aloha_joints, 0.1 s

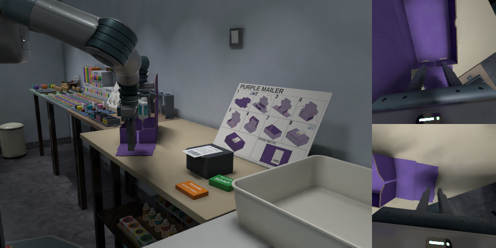R joints 67 40 -103 114 -119 68 -83, 475 -156 42, 3 9 -100, -27 -96 -10, 24. L joints 76 39 -103 98 75 -70 -43, 589 222 83, 1 0 -100, -96 27 -1, 55. Torso joints 820. Base. Camera 312 -1297 386, 31 92 -22, 95 -32 0
[1.324, 0.683, -1.791, 1.703, 1.305, -1.224, -0.751, 0.43, 1.168, 0.692, -1.799, 1.994, -2.085, 1.184, -1.450, 0.19, 0.820, 0.000, 0.000, 0.000]

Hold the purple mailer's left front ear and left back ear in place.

[1.306, 0.675, -1.796, 1.680, 1.308, -1.208, -0.767, 0.45, 1.170, 0.689, -1.797, 1.989, -2.080, 1.184, -1.452, 0.19, 0.819, 0.000, 0.000, 0.000]
